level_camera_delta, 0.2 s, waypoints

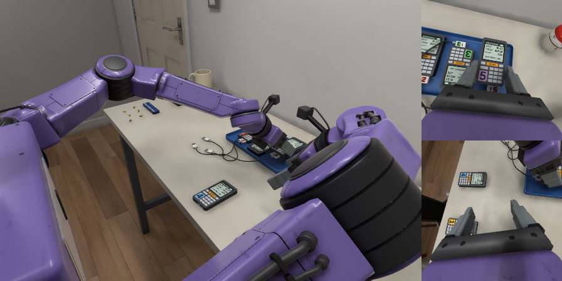R 153 415 551, -52 74 42, 63 0 78, 80. L 196 468 755, 59 72 38, 54 0 -84, 59. Camera 1299, -2 50 86, 100 4 0

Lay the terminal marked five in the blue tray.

R500500500 L500502500500500500490
